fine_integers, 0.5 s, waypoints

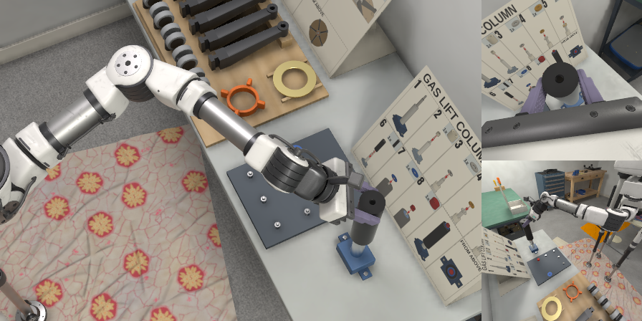R 831 -426 275, 61 -45 -65, -59 -81 0, 49. Base. Camera 285 -809 1682, 25 38 -89, 82 -57 -1
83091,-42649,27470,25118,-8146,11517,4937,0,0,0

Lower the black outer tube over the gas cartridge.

83133,-42623,20843,25166,-8156,11471,3934,12,-6,0
